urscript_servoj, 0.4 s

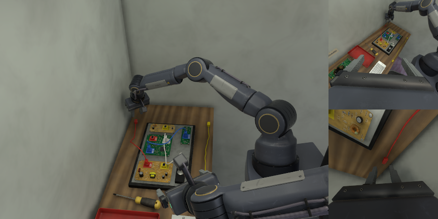R joints 46 63 18 41 130 -54 -133, 547 -665 849, 11 -30 -95, 93 37 -1, 35. L joints -10 10 -5 107 38 57 93, 429 61 1167, 14 -78 -61, -96 -27 13, 110. Torso joints 564. Base. Camera 496 543 1778, -6 -79 -61, -99 12 -5
servoj([0.8092, 1.1025, 0.3178, 0.7130, 2.2772, -0.9339, -2.3236]) # right
rq_move(174) # right
servoj([-0.1665, 0.1802, -0.0808, 1.8686, 0.6691, 0.9939, 1.6187]) # left
rq_move(0) # left
set_torso([0.564])
set_base([0.000, 0.000, 0.0000])

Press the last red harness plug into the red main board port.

servoj([0.8221, 1.2264, 0.4406, 0.4242, 2.3487, -1.1304, -2.7174]) # right
set_base([0.000, 0.000, -0.0001])
